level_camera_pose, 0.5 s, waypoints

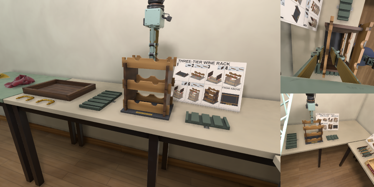R 77 88 869, 0 100 0, -33 0 -94, 32. Base. Camera 377, 0 33 94, 100 -1 0
R519522467500600500467500406032 B500500500

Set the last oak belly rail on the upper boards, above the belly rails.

R518508465500600500467500406072 B500501500
